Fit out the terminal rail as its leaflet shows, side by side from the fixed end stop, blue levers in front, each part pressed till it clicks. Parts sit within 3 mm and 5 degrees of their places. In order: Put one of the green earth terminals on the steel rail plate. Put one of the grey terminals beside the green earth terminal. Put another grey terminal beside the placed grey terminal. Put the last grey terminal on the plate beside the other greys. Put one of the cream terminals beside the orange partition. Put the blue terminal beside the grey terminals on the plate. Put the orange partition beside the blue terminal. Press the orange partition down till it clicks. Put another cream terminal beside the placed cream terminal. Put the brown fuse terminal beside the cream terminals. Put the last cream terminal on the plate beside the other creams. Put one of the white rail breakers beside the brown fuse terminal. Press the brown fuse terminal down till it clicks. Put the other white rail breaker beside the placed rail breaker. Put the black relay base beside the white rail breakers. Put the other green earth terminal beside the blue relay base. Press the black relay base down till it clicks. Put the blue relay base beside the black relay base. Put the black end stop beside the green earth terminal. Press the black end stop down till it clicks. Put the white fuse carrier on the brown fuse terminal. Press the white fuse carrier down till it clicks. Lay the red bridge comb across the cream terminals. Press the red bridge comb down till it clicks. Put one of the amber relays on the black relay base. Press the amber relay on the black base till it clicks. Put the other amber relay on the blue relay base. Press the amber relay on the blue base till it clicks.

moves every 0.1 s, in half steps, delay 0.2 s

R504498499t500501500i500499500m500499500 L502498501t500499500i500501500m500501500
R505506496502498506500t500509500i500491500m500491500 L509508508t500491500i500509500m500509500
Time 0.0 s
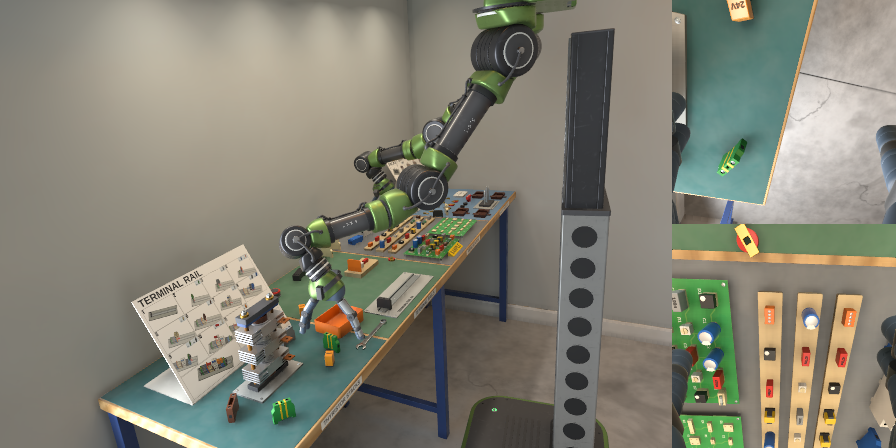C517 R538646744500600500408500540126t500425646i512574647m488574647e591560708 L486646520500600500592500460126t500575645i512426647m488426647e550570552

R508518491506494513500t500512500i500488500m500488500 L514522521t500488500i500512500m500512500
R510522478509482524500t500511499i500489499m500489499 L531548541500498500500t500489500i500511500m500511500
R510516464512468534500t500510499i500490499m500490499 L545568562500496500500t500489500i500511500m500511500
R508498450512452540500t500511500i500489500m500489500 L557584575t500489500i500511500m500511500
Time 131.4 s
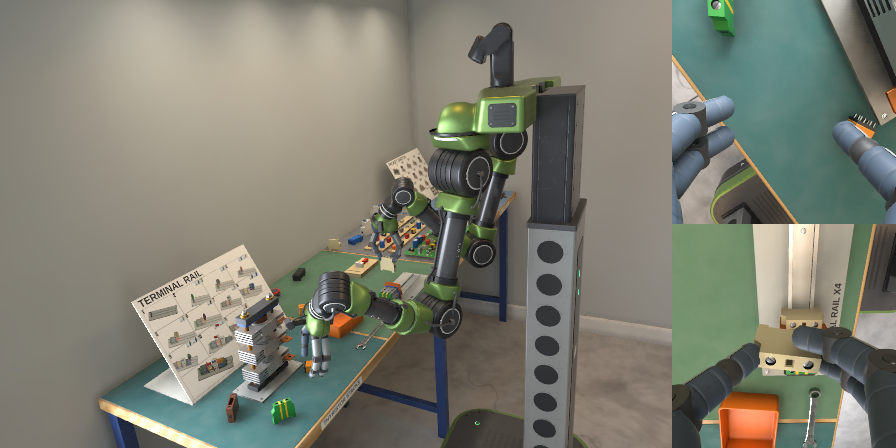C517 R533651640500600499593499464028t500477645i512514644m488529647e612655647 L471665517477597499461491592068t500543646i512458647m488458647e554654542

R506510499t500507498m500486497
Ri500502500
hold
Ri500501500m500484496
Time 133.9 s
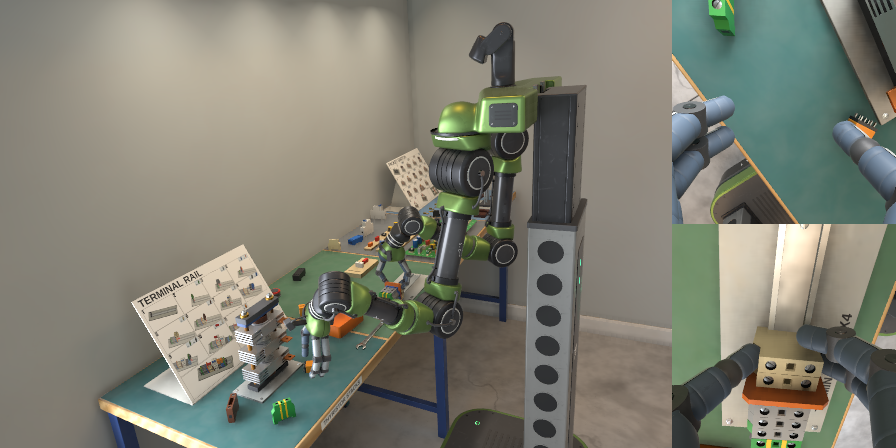C517 R535675638502600499595498470031t500476644i512518645m488530645e625657650 L471665516477597500461491592068t500543646i512458647m488458647e554654542

R504496500t500493501i500511501m500500501 L488434497508494509500
R508492499t500491501i500511501m500502501 L481398491513492514500
R508474499t500492500 L474366485516490517500
R508448499 L471348482516490517500
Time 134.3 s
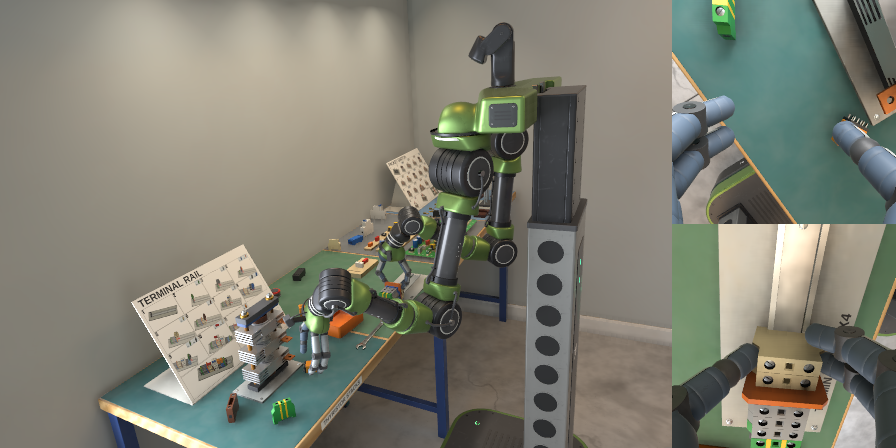C517 R535675638502600499595497470039t500472645i512527647m488530646e625657650 L470659516473596502459487590068t500543646i512458647m488458647e551653539

R498426510499508503500t500505500i500495500m500495500 L461342475516492517500
R482418529496520506500t500506500i500495500m500495500 L445346469513496514500
R458430555492536508500i500495500m500495500 L420364460510498509500
R436450575489546509500t500505500i500495500m500495500 L395386451507502501500
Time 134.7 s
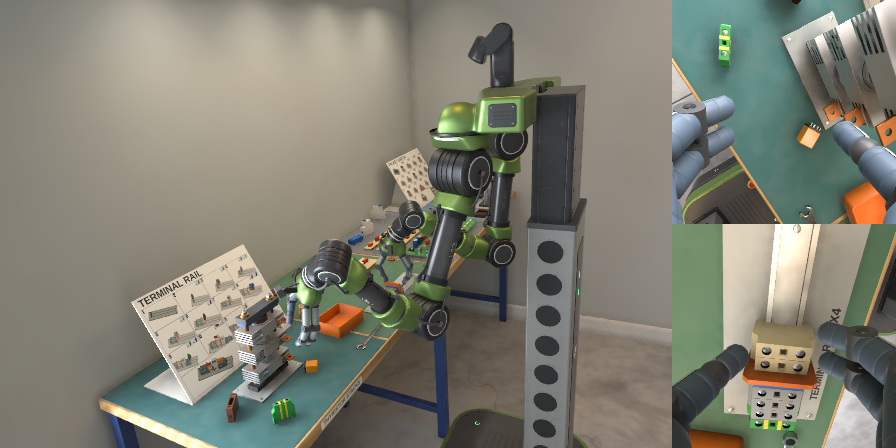C517 R535666638501600499595499468043t500469645i512529647m488530647e621657649 L464634513464593508456475586068t500543646i512458647m488458647e538646528

R420470588489554511500t500503499i500497499m500497499 L371426448501504493500
R413482598488554514500t500514496i500489497m500489497 L359472449496506486500
R414488604491554515500t500504499i500497499m500497499 L360526457490508482500
R416492610491552515500t500511497i500491498m500491498 L375572466487512479500
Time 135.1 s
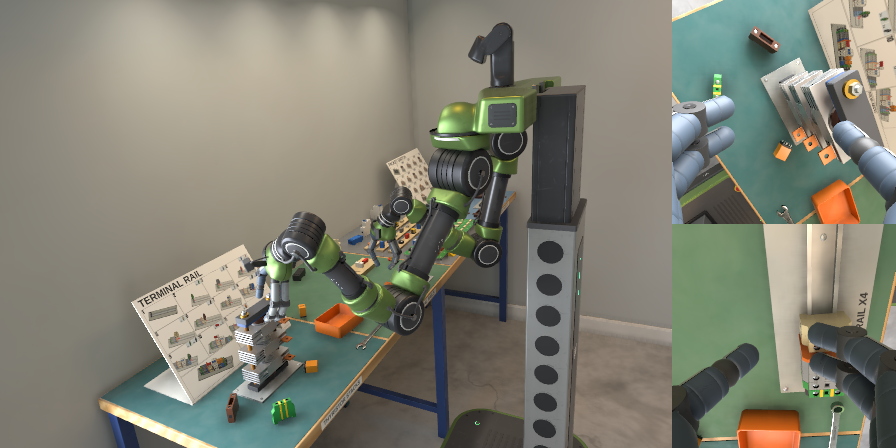C517 R524658650495600494583501444032t500475645i512524646m488524646e608655650 L445617504464593512457472586068t500543646i512458647m488458647e519629517

R421494616491552515500t500495503i500504502m500503502 L400610479485514476500
R425496621493550514500 L426636490485518476500
R429498626494548516500 L454652500485520476500
R436498630494546516500 L478660505484522477500
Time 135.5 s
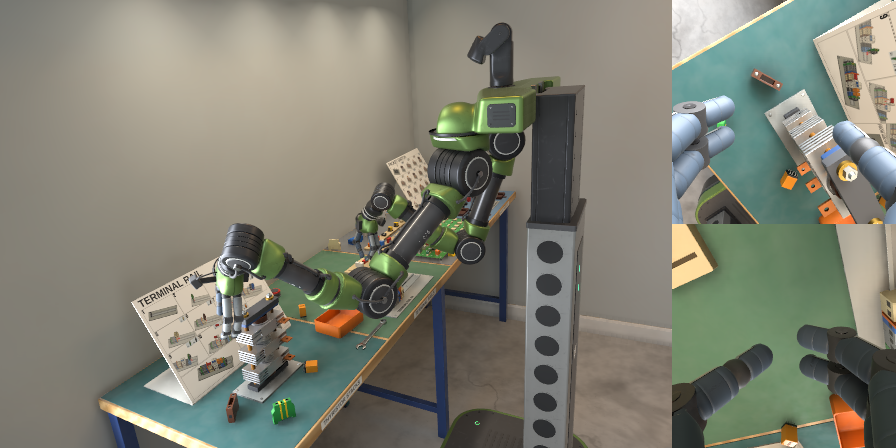C517 R510657666486599491565502424018t500483643i512518645m488518645e600652653 L426625499476597510460481589068t500543646i512458647m488458647e510620516

R442498633494546518500t500499500 L500656511486522478500
R448500637496544517500 L514644513487522479500
R455500639498544516500 L519618514491520484500
R461502643498542516500 L520588511495516487500
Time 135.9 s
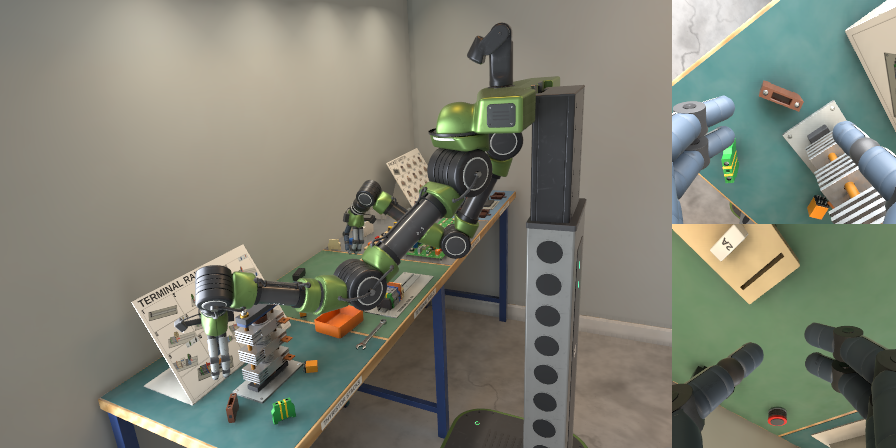C517 R498657687476597491542503409029t500477646i512523647m488522647e591649660 L421651499491600504469494595068t500543646i512458647m488458647e506616519

R466502645498542516500 L516554506497510493500
R469504648498540516500 L510526504
R476506649498538516500
R482508651498538516500
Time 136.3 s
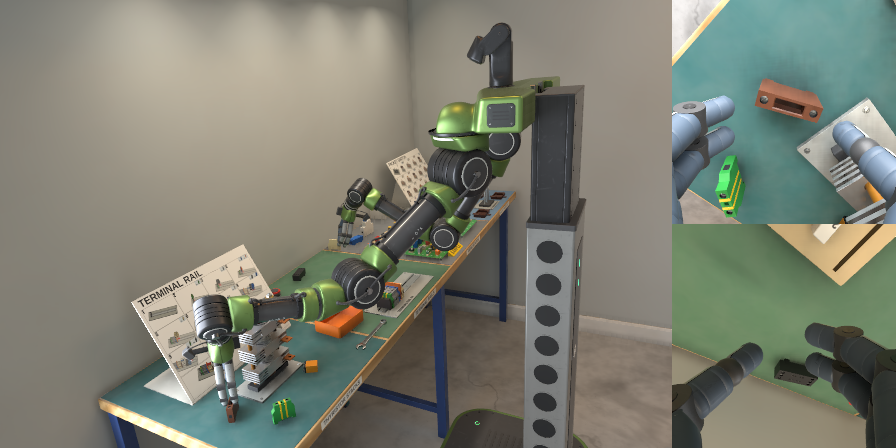C517 R489657714465593498515503401029t500476646i512523647m488522647e583643671 L423669500500600501478500598068t500543646i512458647m488458647e505617521

R487512653500536515500
R490516654500536515500
R492522645499532513500
R491528632501528513500
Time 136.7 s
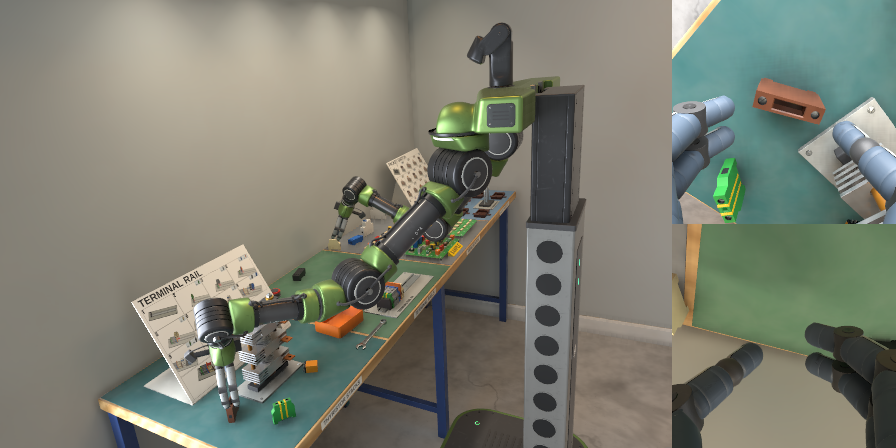C517 R485659740457590505493502400029t500476646i512523647m488522647e579637681 L424670501500600500479500598068t500543646i512458647m488458647e505617522

R491532606500520511500
R488534575501512506500
R490526543500506504500
R493514520
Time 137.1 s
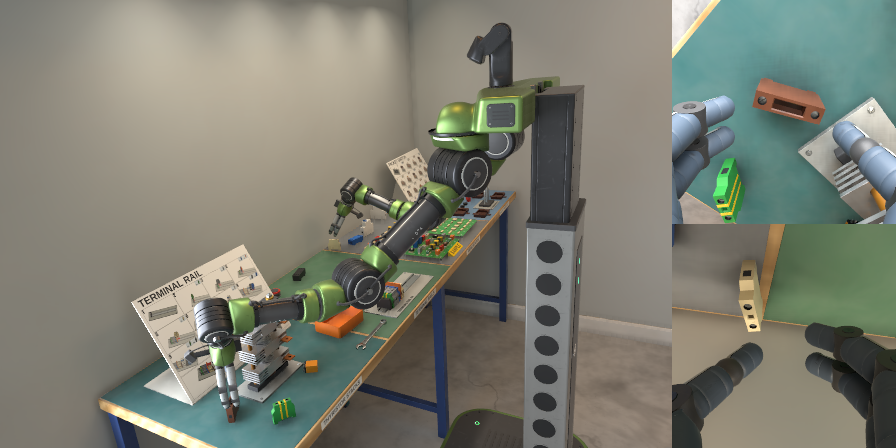C517 R483664761452587511478500402029t500476646i512523647m488522647e575630690 L424670501500600500479500598068t500543646i512458647m488458647e505617522

R499506507
hold
hold
hold
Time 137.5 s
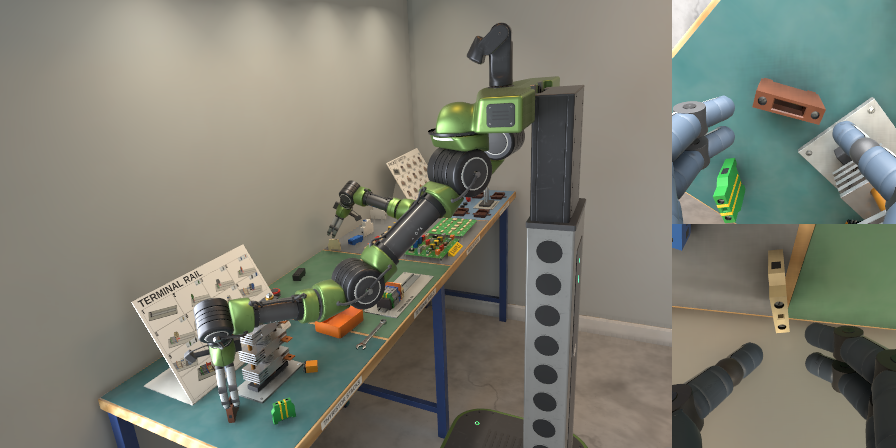C517 R481666765451587512476500403029t500476646i512523647m488522647e574628691 L424670501500600500479500598068t500543646i512458647m488458647e505617521

hold
L505514507500504500500
L508530508500506500500t500497500i500503500m500503500
L508542508500506500500t500493499i500505499m500505499
L506542504t500497500i500503500m500503500
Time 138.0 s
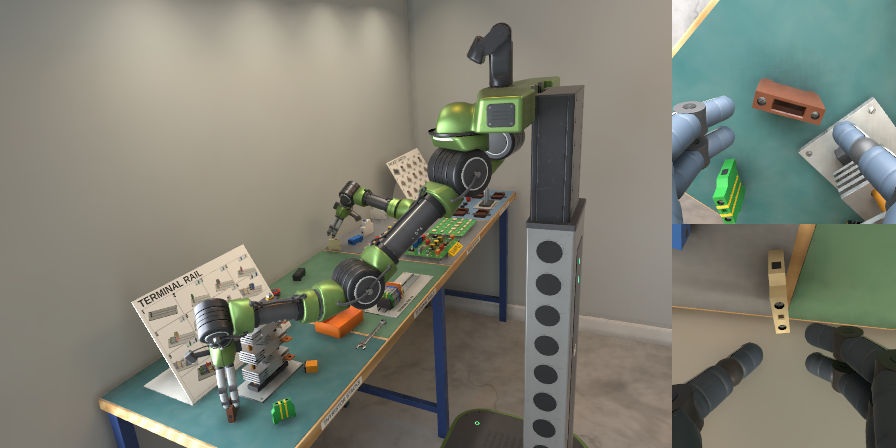C517 R481667765451587512476500403029t500476646i512523647m488522647e574628691 L424671501500600500480500598068t500543646i512458647m488458647e505617522

L503532503t500495500i500505500m500505500
L503518503t500495500i500505500m500505500
Li500505500m500505500
L502500506t500495499i500504499
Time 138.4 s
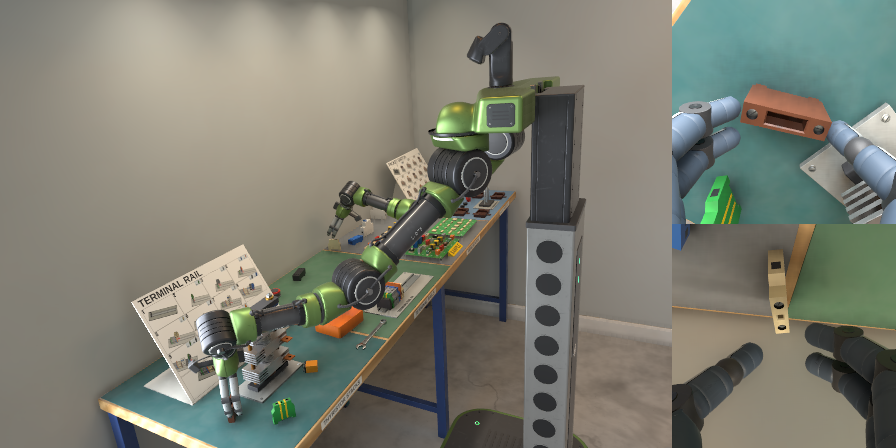C517 R481667765451587512476500403029t500476646i512523647m488522647e574628691 L424678502500600500482500598057t500538646i512463647m488463646e505618522

L502498506t500482496i500514497m500512498
L503496507t500472491i500523494m500520495
L502490506t500476493i500523495m500517496
L502484504t500482495i500524496m500509498
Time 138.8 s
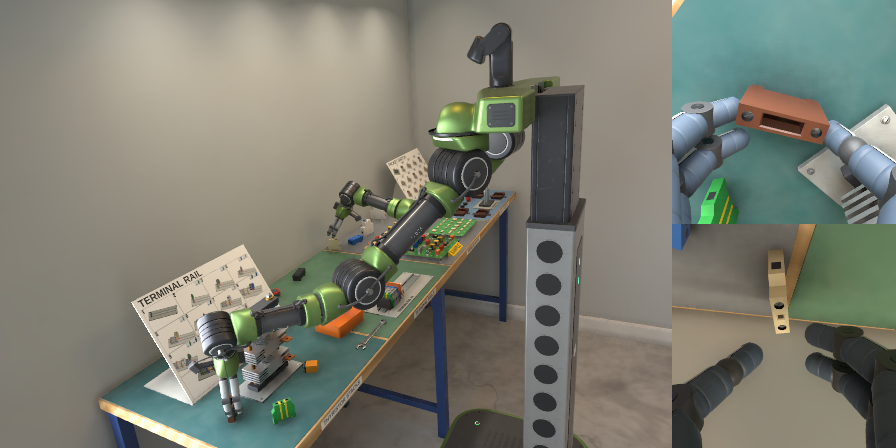C517 R481667765451587512476500403029t500476646i512523647m488522647e574628691 L424678502500600500482500598047t500532645i512463646m488472645e505618522

L503472501t500492499i500521497m500497502
L503466501t500496500i500518498m500492503
L504472500t500498500i500515498m500490502
Lt500498500i500513498m500492501
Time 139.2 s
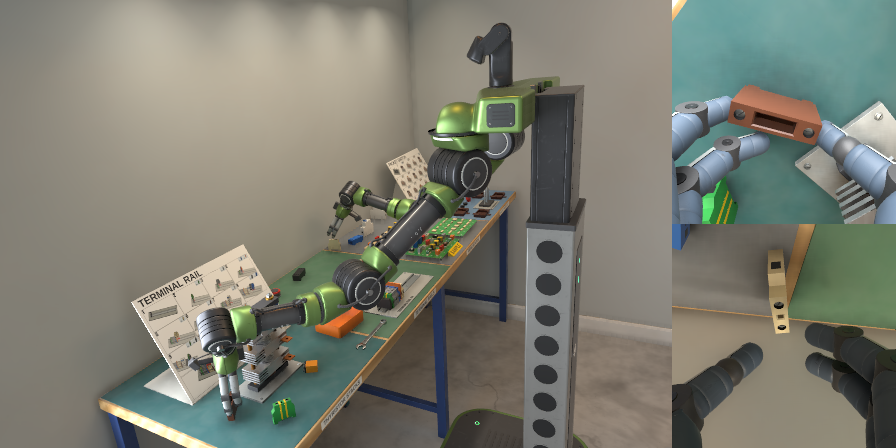C517 R481667765451587512476500403029t500476646i512523647m488522647e574628691 L424675503500600500482500598042t500530644i512461647m488480644e505618523

Lt500498500i500511499m500494501
Lt500498500i500509499m500495501
Lt500498500i500508499
L503496501
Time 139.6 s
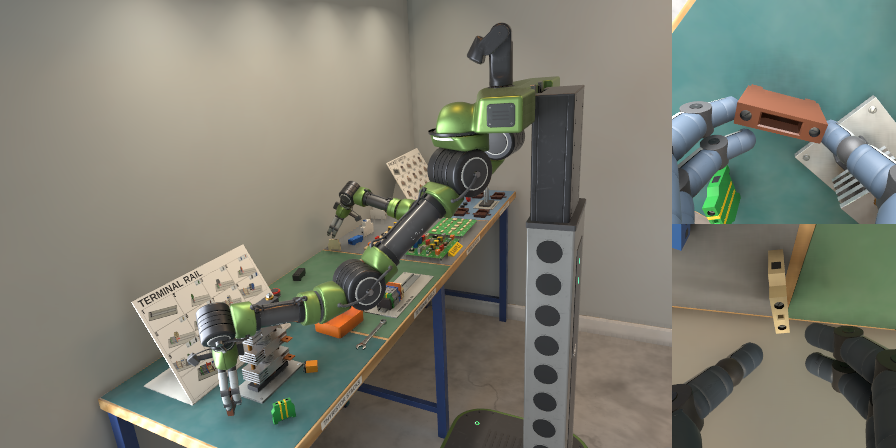C517 R481667765451587512476500403029t500476646i512523647m488522647e574628691 L424673503500600500482500598048t500533645i512463647m488472646e506618523

Lt500496499i500510499m500501500
Lt500494499i500511499m500502500
L503494501t500493499
hold
Lt500494499i500509499
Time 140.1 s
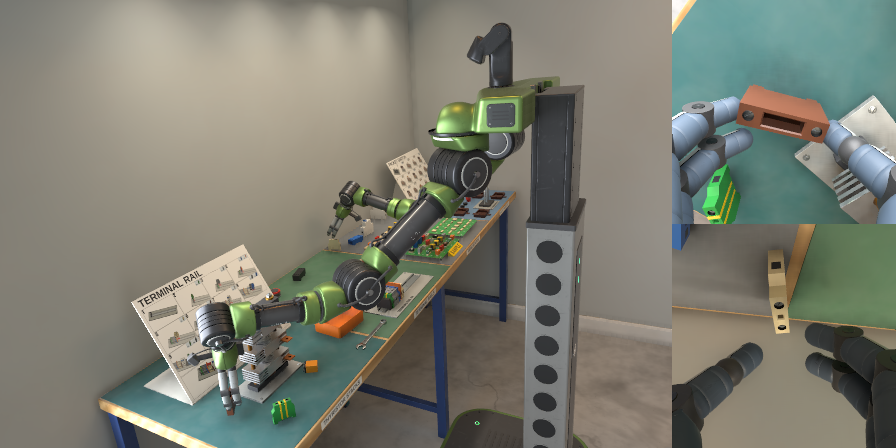C517 R481667765451587512476500403029t500476646i512523647m488522647e574628691 L424673503500600500482500598049t500534645i512464647m488472646e505618523

Lt500495499i500508499m500499500
Lt500496500i500507499m500498500
Lt500497500
Lm500498500
R504506500 Lt500496499i500508499
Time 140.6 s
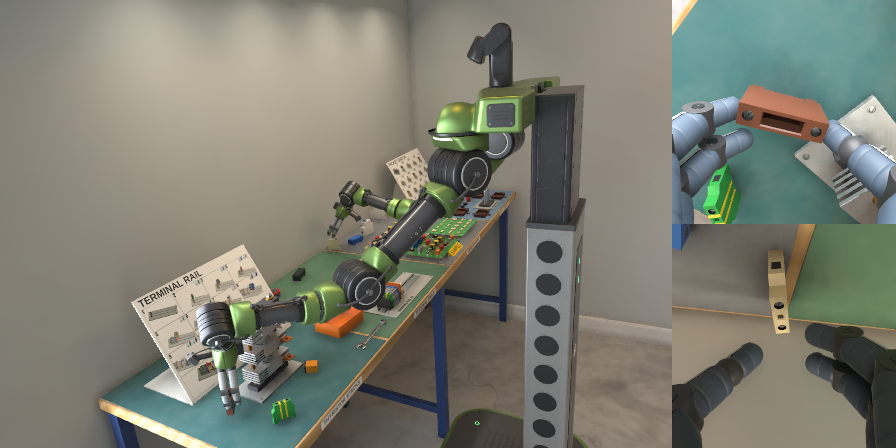C517 R481667765451587512476500403029t500476646i512523647m488522647e574628691 L424673503500600500482500598050t500534646i512464647m488471646e505618523

R507520501 Lt500494499i500509499m500501500
R509534501 Lt500493499i500510499m500502500
R509544501 Lt500493499i500511498m500503500
R504546500t500506500i500494500m500495500 Li500509499m500502500
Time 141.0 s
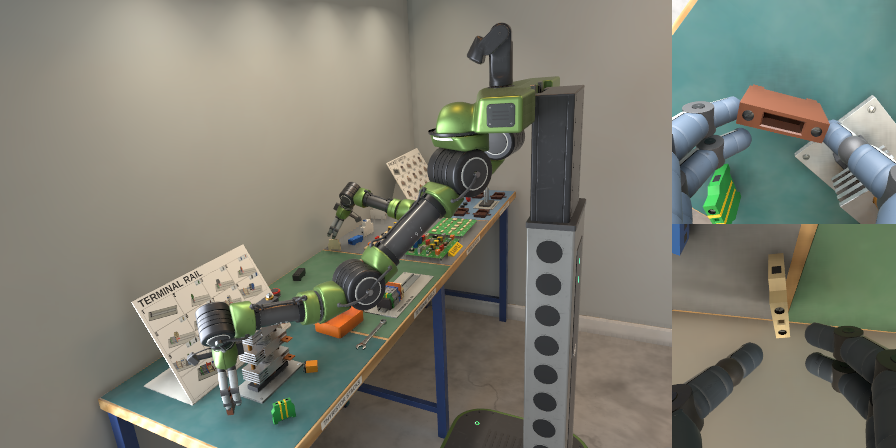C517 R482669765451587512476500403029t500476646i512523647m488522647e575628691 L424673503500600500482500598049t500534646i512464647m488471646e505618523

R504544498 Lt500495499m500499500
R502532499t500506500i500492500m500492500 Lt500496499i500507499
R504520498t500510496i500492497m500492497 Lt500497499m500498500
R503510501t500504500i500496500m500497500 Lt500497500m500498500
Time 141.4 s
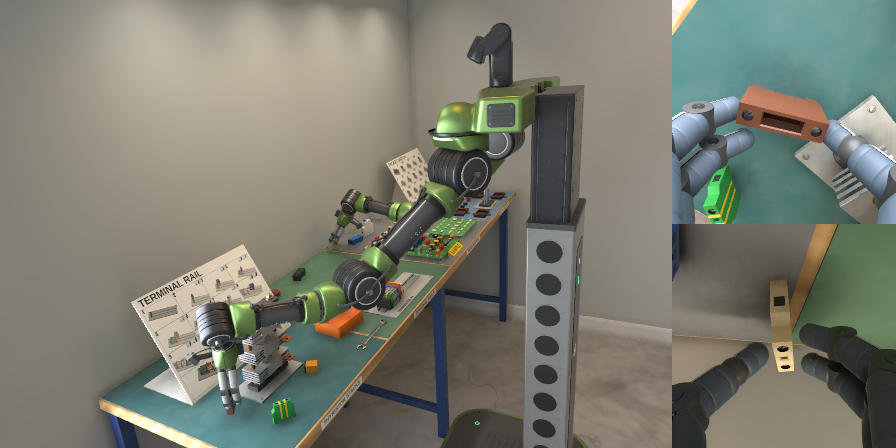C517 R482676765451587512476500403020t500481646i512518647m488518647e575629691 L424673503500600500482500598049t500534646i512464647m488472646e505618523

Rt500506498i500495499m500495499 Lt500495499i500509498m500499500
Rt500518491i500485494m500485494 Lt500492499i500510498m500502500
R503498501t500529481i500475487m500476487 Lt500491498i500511498m500503499
R503494501t500527483m500477489 Lm500503499
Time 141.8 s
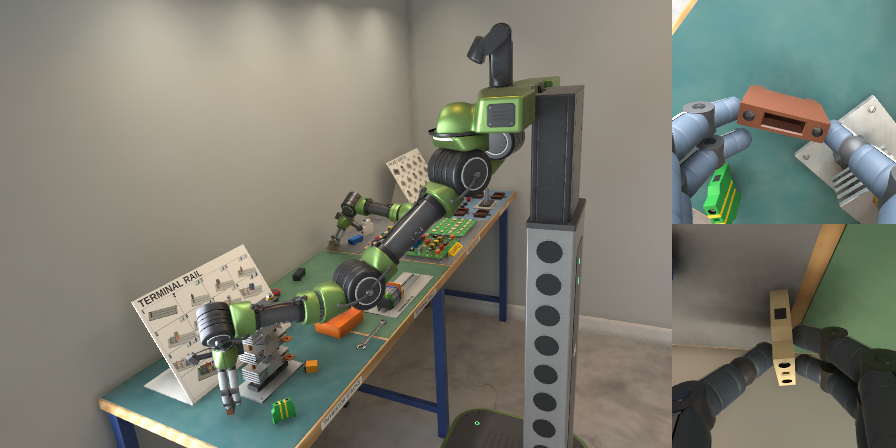C517 R482678765451587512476500403009t500487644i512513646m488513646e575629691 L424673503500600500482500598050t500534645i512464647m488470646e505618523

R503488501t500525485i500477488 Lt500492499i500510499m500502500
R504478500i500476488m500477489 Lt500494500i500510499m500500501
R504470498 Li500509499
R504470498t500524486 Lt500496499m500498500
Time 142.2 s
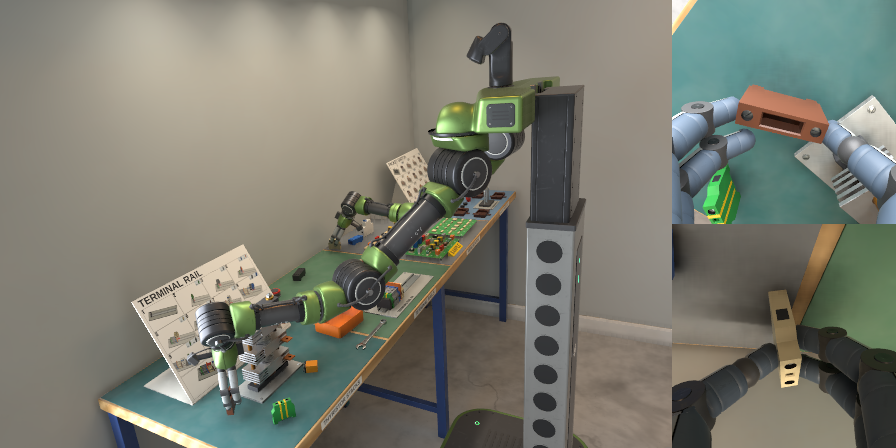C517 R482677765451587512476500403005t500490642i512512646m488512646e575629691 L424673503500600500482500598048t500533645i512463647m488473646e505618523

Lt500497499i500508499m500498500
R503490501 Li500507499m500497500
Lt500497500
Lt500494499i500510498m500501500
